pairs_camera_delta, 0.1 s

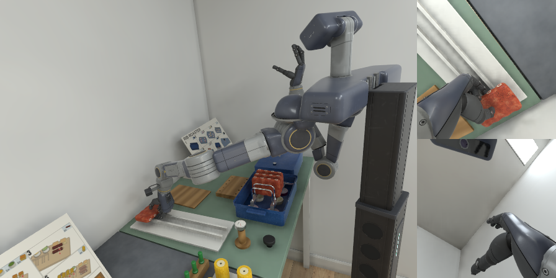R 340 -364 1100, -63 -76 16, 57 -60 -57, 96, tips 15 -12 123, 21 106 124, 4 106 125, -13 107 122, -28 104 102. L -246 330 1120, -63 51 59, -62 -79 3, 18, tips 15 -25 124, 15 -73 126, 6 -43 74, -10 -40 66, -21 -39 60. Base. Camera 694, -13 -94 -33

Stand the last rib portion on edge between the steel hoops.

R: position x=+0 y=+0 z=+0 rotation rx=+0.0 ry=+0.0 rz=+0.0 thumb thumb_x=+0 thumb_y=+0 thumb_z=+0 index index_x=+0 index_y=+0 index_z=+0 ring ring_x=+0 ring_y=+0 ring_z=+0 | L: position x=-1 y=-8 z=-2 grip=-4 thumb thumb_x=+0 thumb_y=-4 thumb_z=+0 index index_x=+0 index_y=+2 index_z=+0 middle middle_x=+0 middle_y=+0 middle_z=+0 ring ring_x=+0 ring_y=+0 ring_z=+0 little little_x=+0 little_y=+0 little_z=+0 | base forward=+0 left=+0 turn_left=+0.0
